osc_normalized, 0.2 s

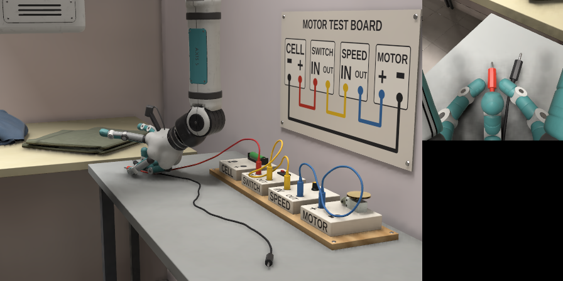R 335 234 13, -48 69 -54, 73 -2 -68, 92, tips 0 -124 124, 111 -36 129, 11 11 145, 13 -18 92, -16 -8 146. Base. Camera -40 -1259 383, 35 92 -20, 93 -36 -1

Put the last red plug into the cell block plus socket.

[0.000, 0.000, 0.000, 0.000, 0.000, 0.000, -0.22, 0.000, 0.000, 0.000, 0.000, 0.000, 0.000, -0.008, 0.036, 0.014, 0.000, 0.000, 0.000, -0.019, 0.018, 0.008, 0.000, 0.000, 0.000]
